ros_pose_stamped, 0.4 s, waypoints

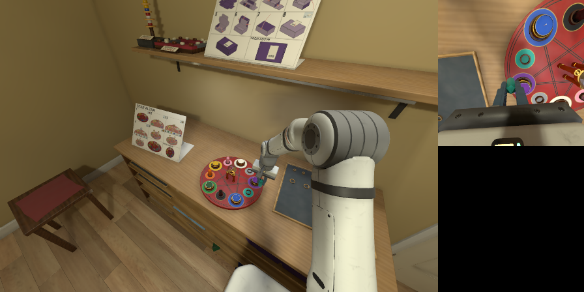R 512 281 91, 1 1 -100, -7 100 0, 17. Base. Camera -6 197 743, 63 42 -65, 55 -83 0
pose: {position: {x: 0.5120, y: 0.2815, z: 0.0907}, orientation: {x: -0.037, y: 0.999, z: 0.003, w: 0.006}}
gripper: {position: 0.0167}
base: {forward: 0.0000, left: 0.0000, turn_left: 0.000}

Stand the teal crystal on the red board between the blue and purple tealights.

pose: {position: {x: 0.4672, y: 0.3193, z: 0.0749}, orientation: {x: -0.037, y: 0.999, z: 0.004, w: 0.004}}
gripper: {position: 0.0000}
base: {forward: -0.0001, left: 0.0000, turn_left: 0.000}
